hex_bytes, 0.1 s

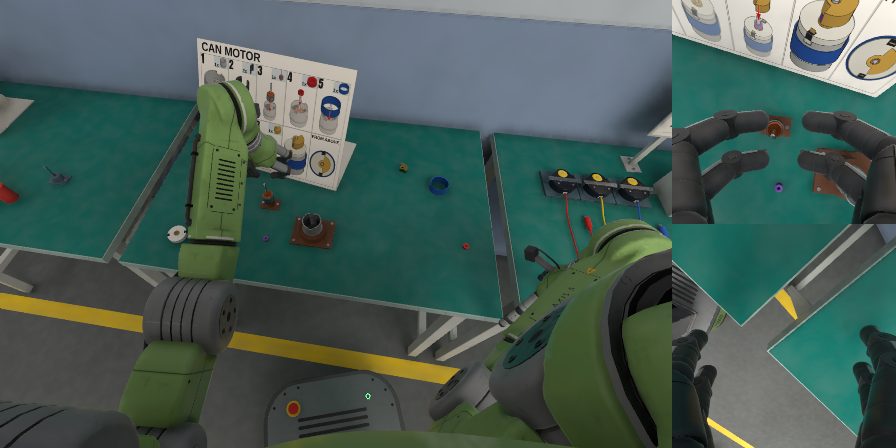R 409 640 198, -1 100 2, 75 -1 66, 126, tips 18 -74 147, 18 74 147, -18 74 147, -18 -74 147. L -163 555 495, 3 94 35, 100 -1 -6, 24, tips 19 21 130, 18 -20 130, -18 -20 130, -18 20 130. Base. Camera 683, 0 85 53, 100 0 0

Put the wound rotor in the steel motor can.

8008008008008008000008008008008008008008008008008008008008117E981E800800800CC28007FC8158007DE8128007DE81180082F811800800800
